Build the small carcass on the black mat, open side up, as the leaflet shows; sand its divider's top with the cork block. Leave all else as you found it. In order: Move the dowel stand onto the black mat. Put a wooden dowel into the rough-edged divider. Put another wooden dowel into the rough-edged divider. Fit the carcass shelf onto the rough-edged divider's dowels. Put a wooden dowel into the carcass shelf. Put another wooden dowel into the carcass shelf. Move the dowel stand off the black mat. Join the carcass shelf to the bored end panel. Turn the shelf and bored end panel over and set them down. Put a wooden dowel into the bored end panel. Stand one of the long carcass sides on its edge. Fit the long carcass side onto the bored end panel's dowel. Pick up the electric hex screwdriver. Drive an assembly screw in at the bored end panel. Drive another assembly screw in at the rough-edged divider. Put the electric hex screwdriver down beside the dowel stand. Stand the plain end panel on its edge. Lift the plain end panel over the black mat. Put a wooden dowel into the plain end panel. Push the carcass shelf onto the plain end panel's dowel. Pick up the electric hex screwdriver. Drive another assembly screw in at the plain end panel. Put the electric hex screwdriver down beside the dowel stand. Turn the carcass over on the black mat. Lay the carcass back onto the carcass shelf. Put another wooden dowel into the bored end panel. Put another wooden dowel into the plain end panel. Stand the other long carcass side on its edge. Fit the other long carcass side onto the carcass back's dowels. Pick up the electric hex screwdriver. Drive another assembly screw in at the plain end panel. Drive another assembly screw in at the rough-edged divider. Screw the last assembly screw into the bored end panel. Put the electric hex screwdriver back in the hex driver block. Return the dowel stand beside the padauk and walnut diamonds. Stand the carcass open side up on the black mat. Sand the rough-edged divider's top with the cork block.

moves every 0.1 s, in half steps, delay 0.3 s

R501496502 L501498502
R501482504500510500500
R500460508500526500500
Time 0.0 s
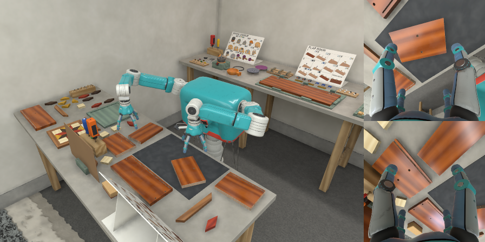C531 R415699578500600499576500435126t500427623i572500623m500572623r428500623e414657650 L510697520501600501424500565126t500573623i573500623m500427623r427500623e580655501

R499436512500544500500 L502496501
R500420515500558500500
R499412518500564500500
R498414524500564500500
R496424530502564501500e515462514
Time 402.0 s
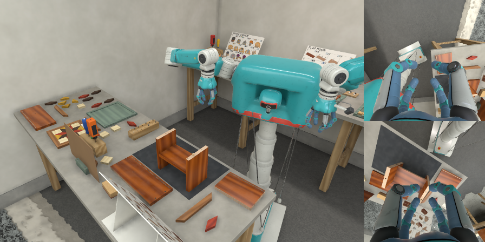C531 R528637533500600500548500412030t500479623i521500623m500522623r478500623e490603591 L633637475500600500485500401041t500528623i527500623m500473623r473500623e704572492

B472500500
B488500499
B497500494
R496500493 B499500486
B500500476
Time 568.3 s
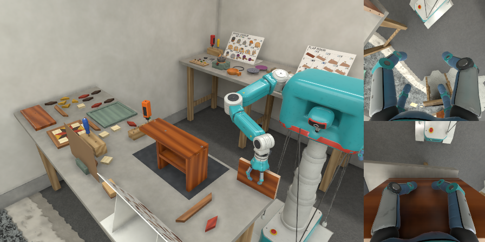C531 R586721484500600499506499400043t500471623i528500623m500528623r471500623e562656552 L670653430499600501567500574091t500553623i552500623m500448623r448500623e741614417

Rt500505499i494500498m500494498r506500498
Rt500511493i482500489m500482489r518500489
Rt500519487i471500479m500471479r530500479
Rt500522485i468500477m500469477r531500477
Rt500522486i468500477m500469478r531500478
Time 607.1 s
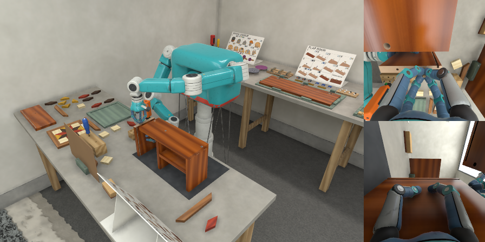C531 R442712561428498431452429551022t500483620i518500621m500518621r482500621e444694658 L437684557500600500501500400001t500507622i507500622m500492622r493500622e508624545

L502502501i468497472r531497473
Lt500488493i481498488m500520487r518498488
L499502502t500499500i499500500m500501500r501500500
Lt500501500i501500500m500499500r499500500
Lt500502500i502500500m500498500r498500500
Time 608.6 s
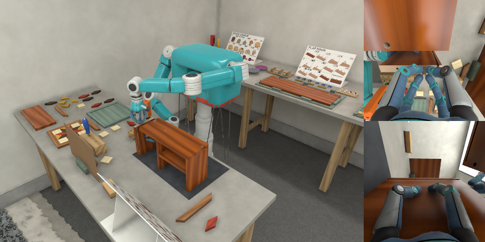C531 R442712561428498431452429551022t500483620i518500621m500518621r482500621e444694658 L437682557500600500501500400012t500513623i513500623m500487623r487500622e508623545

L502498507t500496500i495500500m500505500r505500500
Lt500496501i494500500m500506500r506500500
L501502502t500496501i495500500m500505500r506500500
L502506501t500495500i494500500m500506500r506500500
L500512500t500496498i495500497m500505497r505500497
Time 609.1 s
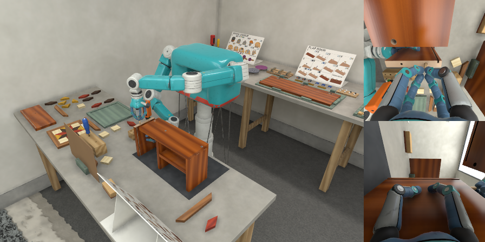C531 R442712561428498431452429551022t500483620i518500621m500518621r482500621e444694658 L437679558500600500501500400005t500509623i509500623m500491623r491500623e508621545

L500522500t500490495i485500492m500515492r515500492
L502532501t500482488i472500480m500528480r528500480
L502536499t500475481i463500467m500537467r537500467
L502536501t500478483i465500470m500534470r535500470
L501538502t500482488i470500477m500529477r530500477
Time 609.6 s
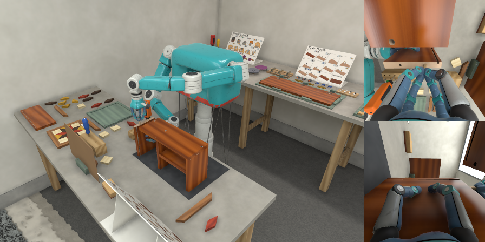C531 R442712561428498431452429552022t500483620i518500622m500518621r482500621e444694658 L437681558500600499502499400000t500505623i507500624m500494624r493500624e508623545

L501538502t500487492i476500483m500524483r524500483
Lt500491496i481500489m500518489r518500489
Lt500495499i488500494m500511494r512500494
hold
hold
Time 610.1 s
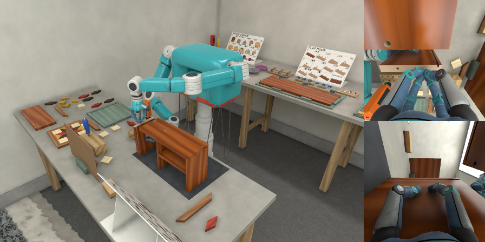C531 R442712561428498431452429552022t500483620i518500622m500518621r482500621e444694658 L437683557499600499502499400000t500503621i506500624m500494624r494500624e508624545

R502498499502500501500 Lt500496498
hold
L503538503
L503542503
Rt500526482i460501461m500460461 L503544503
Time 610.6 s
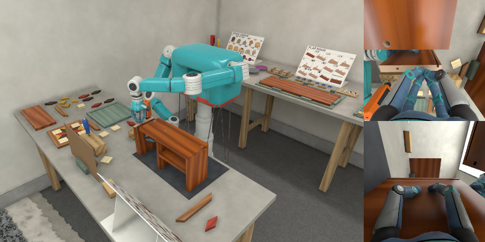C531 R442712561428498431452429552022t500483620i518500621m500518621r482500621e444694658 L437683557499600499502499400000t500503621i507500625m500494624r493500625e508624545

hold
L503542503
hold
hold
L501488502502500499500t500497499i491500495m500508496r510500495
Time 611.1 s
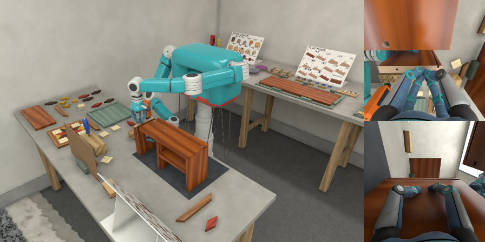C531 R442712561428498431452429552022t500483621i518500621m500518621r482500621e444694658 L437684557499600499502499400000t500503621i507500625m500494624r493500625e508624545

L507436506500498500500t500499500i497500499m500503499r503500499
L524404519498490499500t500503500i505500500m500495500r495500500
L552408538499480498500t500513500i511500498m500488499r489500498
L576430557499470496500t500520501i516500498m500482499r483500498
L591452565500462494500t500516501r486500499
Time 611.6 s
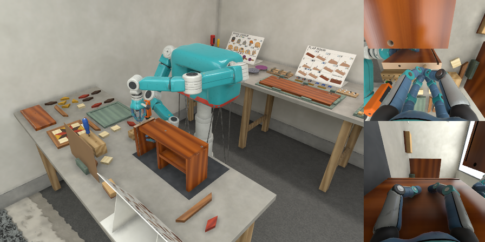C531 R442712561428498431452429551022t500483621i518500621m500518621r482500621e444694658 L438675558499600499503499400000t500505622i508500625m500494624r492500626e510617543

L593472555507458498500
L587488537516454502500t500503500i504500500r496500500
L576508509529452509500
L563522489539450518500
L553528479543452519500
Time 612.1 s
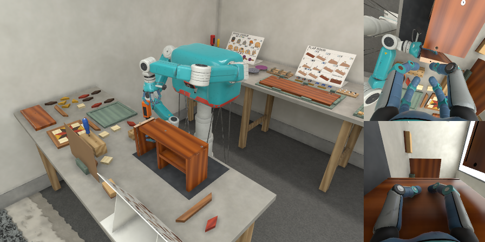C531 R442712561428498431452429552022t500483621i518500621m500518621r482500621e444694657 L459662572501600501535501406033t500524623i524500624m500477623r476500624e522608532

L549528480541456519500e610528442
L544528482535460517500e606460466
L541524484531464516500e591414491
L538520483531466516500e578420502
L542524482534462519500e578444504
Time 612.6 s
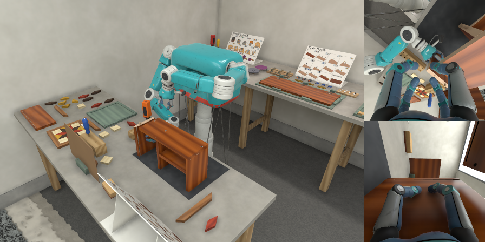C531 R442712561428498431453429551022t500483621i518500621m500518621r482500621e444694658 L474668569478592531568537437035t500524623i524500623m500476623r475500624e551612515

L549530478540454523500e581472500
L554532477543450524500e584500495
L555532479543450524500e583532491
L548532482538454520500e585562485
L541526484533462517500e587578490
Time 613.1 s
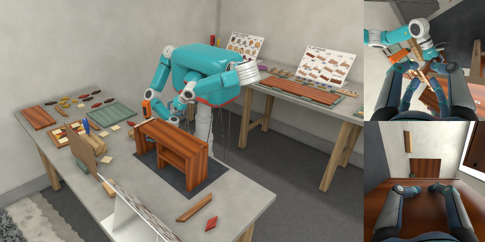C531 R442712561428498431453429551022t500483621i518500621m500518621r482500621e444694657 L486676564448573545575564483035t500524623i524500623m500476623r475500624e573599515

L537524485529466516500e585586497
L532520488523472514500e578574504
L527516491518478511500e560558509
L520512493516480508500e549548511
L520512495516482508500e550550513
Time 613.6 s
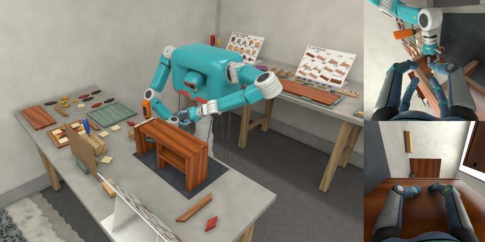C531 R442712561428498431453429551022t500483621i518500621m500518621r482500621e444694658 L497683559421547539560573534035t500524623i525500623m500476623r475500624e596618513

Re502500501 L520512493516482508500e551556519
L520512493516482508500e557560525
L522512495516482508500e555566533
L519512497514482508500e558568538
Rt500525483i459501461m500460460r539501462 L519512497514482508500e557568544
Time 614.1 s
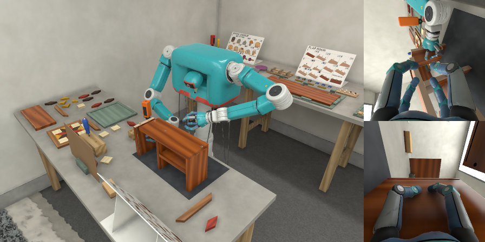C531 R442712561428498431453429552022t500483621i518500621m500518621r482500621e444694658 L503687556411535529545570555035t500524623i525500623m500476623r475500624e610633518

L520512495514482510500e557570552
L518512494516482510500e556574562
L520514495518480509500e561588584
L525516492520476511500e565604616
L529516491522474512500e557610645
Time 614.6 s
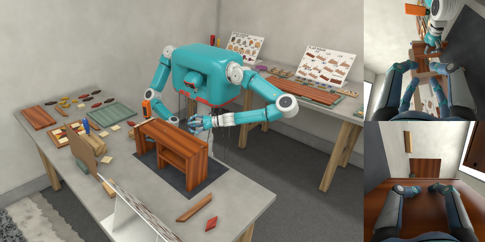C531 R442712561428498431453429551022t500483621i518500622m500518621r482500621e444694658 L508690554404524517529564571035t500524623i525500623m500476623r475500624e626651531

L532518490526470513500e541602660
L535524484531464516500e524590680
L539528483536458520500t500502500i502500500m500498500r498500500e503574689
L534528482540456521500t500504500i504500500m500496500r496500500e481558667
L518530480545458524500t500504500e461548634
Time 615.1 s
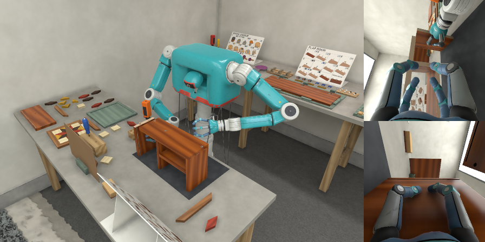C531 R442712561428498431453429551022t500483621i518500622m500518621r482500621e444694658 L515695551401511496502548588035t500524623i525500623m500476623r475500624e638678571

L496528476553466526500
L480524474558476530500
L466524473560482532500e449540514
L457524474560484532500
L455524474560484530500
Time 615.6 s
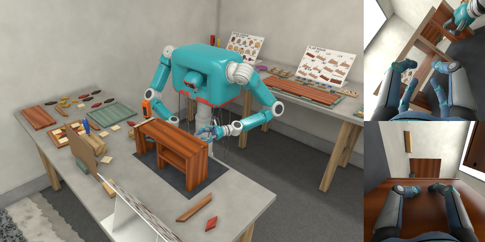C531 R442712561428498431452429551022t500483621i518500622m500518621r482500621e444694658 L520703544407500463463502593043t500528623i528500623m500472623r472500624e628691602

L457522474560484530500
L462518478553486526500
L470514482542490521500
L482508489524494512500
hold
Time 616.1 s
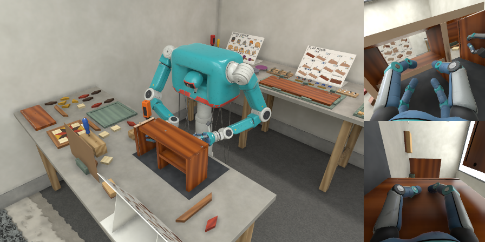C531 R442712561428498431453429551022t500483621i518500622m500518621r482500621e444694658 L509710536415498448458442570043t500529623i528500623m500472623r471500624e612701604

hold
L491504494500500500500
L477510484
L458506470
L442500460
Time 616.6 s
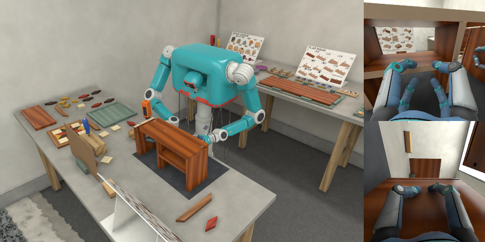C531 R442712561428498431453429551022t500483621i518500622m500518621r482500621e444694658 L505712534417500444460429559043t500529623i528500623m500472623r471500624e608703604

L437498457
L441496458
L456496470
L475498483
L491498494
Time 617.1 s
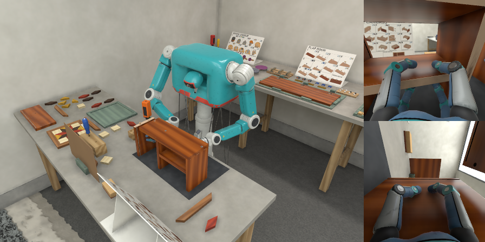C531 R442712561428498431453429551022t500483621i518500622m500518621r482500621e444694658 L491714525417500444461429559043t500529623i528500623m500472623r471500624e594708593

hold
hold
Lt500496500i495500500m500505500r505500500
Lt500488500i487500500m500512500r513500500
Lt500488500m500512500r513500500
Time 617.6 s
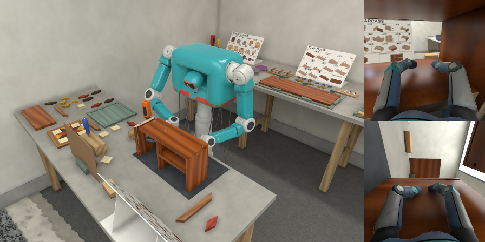C531 R442712561428498431453429551022t500483621i518500622m500518621r482500621e444694658 L487714521417500444461429559043t500529623i528500623m500472623r471500624e591709590

Lt500495499i494500498m500506498r507500498
Lt500488493i480500488m500521488r522500487
Lt500479485i468500475m500533475r534500474
Lt500477485i467500475m500534475r534500474
L501496502t500475482i464500470m500537470r537500469
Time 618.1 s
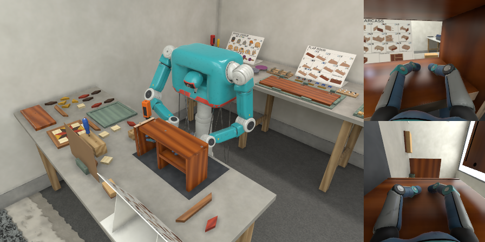C531 R442712561428498431453429551022t500483621i518500622m500518621r482500621e444694658 L487714521417500444461429558027t500520623i519500623m500479624r480500624e591709590

Lt500473479i461500465m500540464r540500463
Lt500472478i460500462m500541461r541500460
hold
hold
R501492502 L501492502
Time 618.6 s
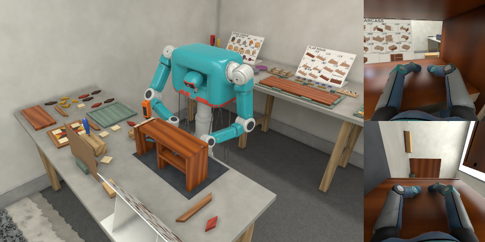C531 R442712561428498431453429551022t500483621i518500622m500518621r482500621e444694658 L486714521417501444460429558022t500517621i517500622m500481622r482500622e591709590

R502488501 L503488503499502504500
R508486494503500503500 L504484501502502507500t500475482i462500467m500539466r539500465
R519486484505500505500 L506480500504500509500t500473479i460500462m500541461r542500460
R526488478505500505500t500525484i459501460m500460459r540501461 L507478498505500512500
R527492476505500505500 L504480499
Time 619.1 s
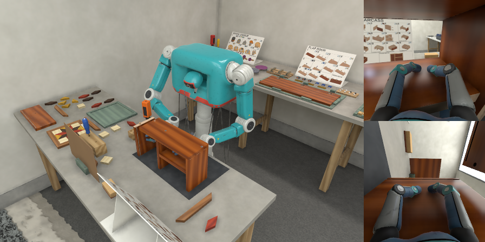C531 R442711561428499431453428551022t500483621i518500622m500518621r482500621e444694657 L486714521417501444461429558022t500516621i517500622m500481622r481500622e592709590

R518494486 L502482501502500507500
L499486502502500507500
hold
L499488504
hold
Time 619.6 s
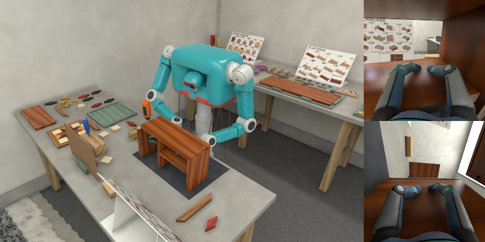C531 R447710555428499431455424548022t500482621i518500622m500518621r482500621e449694652 L488712520417499444463425555022t500517621i517500622m500481622r481500622e592708589

hold
hold
hold
hold
hold
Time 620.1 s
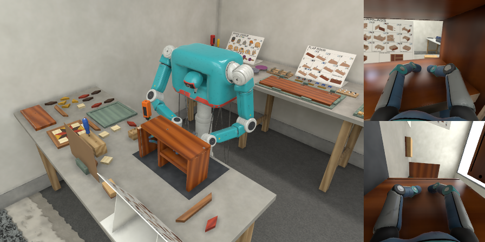C531 R447710555428499431455424548022t500482621i518500622m500518621r482500621e449694653 L488711520417499444464425555022t500517621i517500622m500481622r481500622e592708589

hold
R506492500
R514490495502500501500
R519490492
R517492492
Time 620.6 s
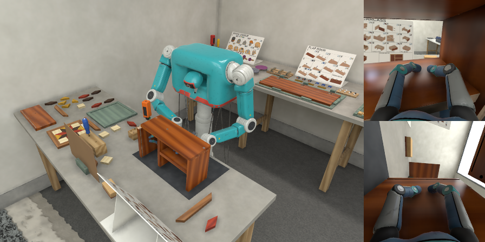C531 R447710555428499431455424548022t500482621i518500622m500518621r482500621e449694652 L487711520417499444464424555022t500517621i517500622m500481622r481500622e592708589

R511492497499500502500
hold
hold
hold
R507496498
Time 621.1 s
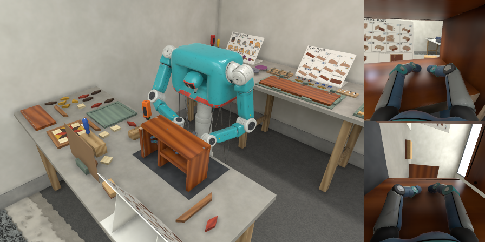C531 R450709553428499431456424547022t500482621i518500622m500518621r482500621e451693650 L487711520417499444464424555022t500517621i517500622m500481622r481500622e592708589

R513496491
R515496489
R512496493
R507494498
R504492501
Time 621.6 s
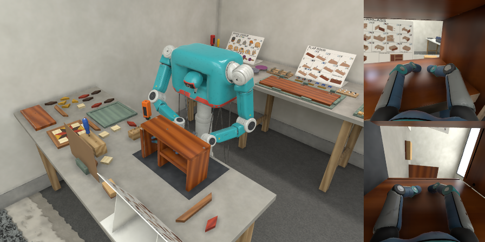C531 R452709552428499431456424547022t500482621i518500622m500518621r482500621e453693649 L487711520417499444464424555022t500517621i517500622m500481622r481500622e592708589

R501490502
R501490502
R501488502
R501486502
R501486502t500528478i460500462m500460463r539500463
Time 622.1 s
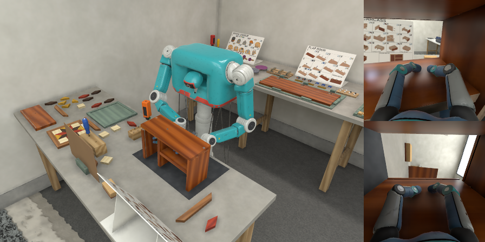C531 R453708551428499431456424547022t500482621i518500622m500518621r482500621e454693648 L487711520417499444464424555022t500517621i517500622m500481622r481500622e592708589

R501486502
R499488502
Lt500474480i460499462m500542460r542499459
L501496502498500501500
R501492502
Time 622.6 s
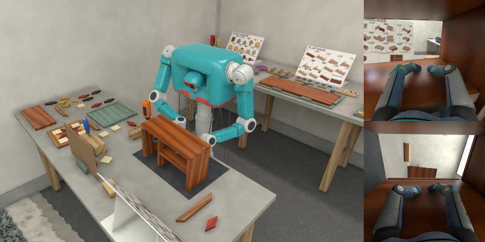C531 R453707551428499431456423547022t500483620i518500621m500518621r482500621e453693648 L487711520417499444465424554022t500517621i517500622m500481622r482500622e592708589

hold
hold
R499500504 L501494504
R497506505 L499494504496500499500
R496512507497502497500 L499498504494500498500
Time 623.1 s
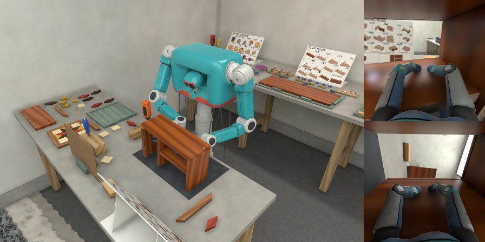C531 R453706551428499431456423547022t500483620i518500621m500518621r482500621e453693648 L487711520417499444465424554022t500517621i517500622m500481622r482500622e592708589

R496514507495502495500 L498502506494500498500
R498514508495500495500 L498506506494500498500
R498514506497500495500 L499512504494500498500i460499462r542499459
R499508504497500497500 L501516502496500499500i460499462r542499459
R499502502497500497500 L501520502498500499500i460499462r542499459
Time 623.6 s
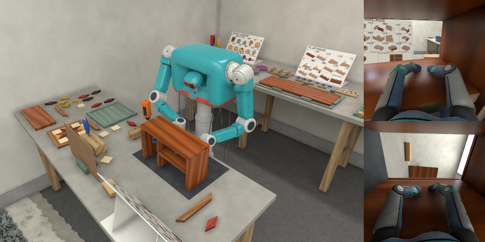C531 R452710552428499431455425549022t500483620i518500621m500518621r482500621e454694649 L486712521417500445463426556022t500517621i517500622m500481622r482500622e591709590

R499500502 L502524501i460499462r541499459
L502526499i460499462r541499460
L503526497t500473480i460499462r541499460
L503526497503498497500t500472478i459500461m500541461r541500461
hold
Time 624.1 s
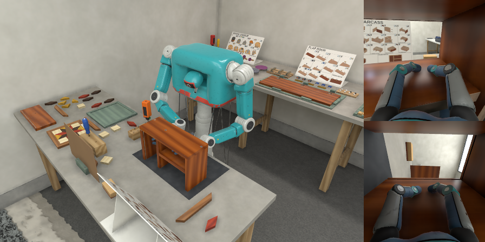C531 R452712553428498431453428551022t500483620i518500621m500518621r482500621e455694650 L486714522416497445463429560022t500517621i518500622m500481622r482500622e590709590

hold
L503532497
L503538497
L503542497
L505546497
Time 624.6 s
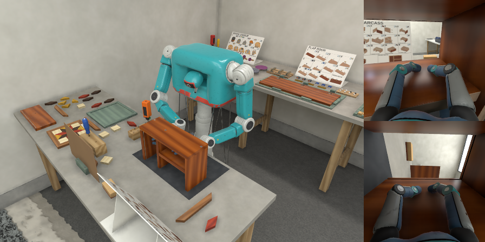C531 R452712553427498431453428551022t500483620i518500622m500518621r482500621e455694650 L486714522417497445463429560022t500517621i518500622m500482622r482500622e590709591

hold
L505544495
hold
hold
L505546495
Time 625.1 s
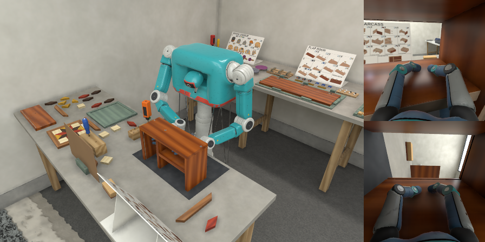C531 R452712553427498431453428551022t500483620i518500622m500518621r482500621e455694650 L486714522416495445464429561022t500518621i518500622m500482622r482500622e589709591

L505550495
hold
L505552495
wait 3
R500498500 L504522499503498497500
R499496502500500500500 L504498501500500500500
L503492503499500502500
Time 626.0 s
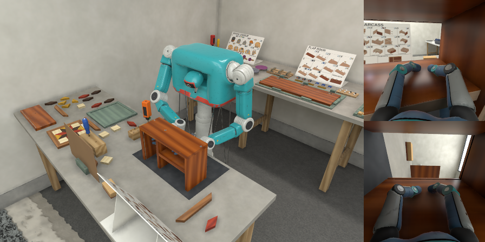C531 R452712553427498431453428551022t500483620i518500622m500518621r482500621e455694649 L486714522416494445465429561022t500518621i518500622m500482622r482500622e589709591

Rt500522485i466500474m500467474r533500474 L503496503t500477485i465500473m500534474r534500473
Rt500508496i486500494m500487494r513500494 L503496503497500503500t500492496i486500493m500514493r514500493
Rt500499500i501500500m500501500r499500500 Lt500501500i501500500m500499500r499500500
Rt500498500i502500500m500502500r498500500 Lt500502500i502500500m500498500r498500500
Rt500497500i504500500m500503500r497500500 L501496502t500503500i503500500m500497500r497500500
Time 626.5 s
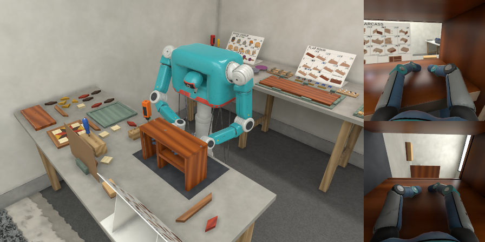C531 R452712553428498431453428551022t500482621i518500622m500518621r482500621e455695650 L486714522416495445464429561023t500518621i518500622m500482622r482500622e590709591

R499498502t500497500i504500500m500503500r497500500 Lt500504500i504500500m500497500r497500500
Rm500503500 Lt500507501i507500500m500495500r494500500
Lt500505501m500494500r493500500
Rm500501500 Li504500501m500494501r494500501
Rt500500499 Lt500501501i502500501m500497501r497500501
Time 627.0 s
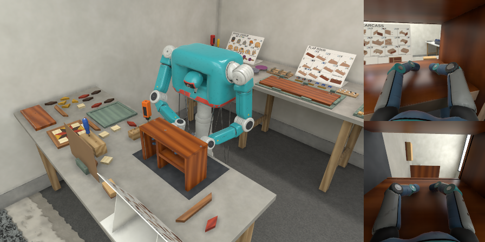C531 R452712553427498431453428551032t500477621i523500622m500522622r478500622e454694650 L486714522416493445465429562034t500524622i523500622m500476622r476500623e589709592

Lt500501501m500499501r500500501
Lm500501500r501500500
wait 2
Rt500501500
hold
L500500500
R500498500
hold
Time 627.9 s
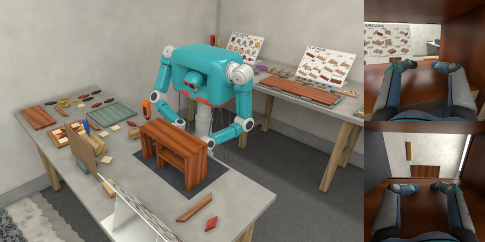C531 R452712553427498431453428551033t500477621i524500622m500523622r477500622e454695650 L486714522416493445465429562041t500527623i527500623m500472623r472500623e589709592

Rt500501500
hold
R503498503 L505498503
R513498512500498500500 L526500519
R525498523500496500500 L554502537
R536498536500494500500t500500501i501500500m500501500r498500500 L581502554
R544498545500488500500t500498501i502500500m500502500r497500500 L592496561498504499500
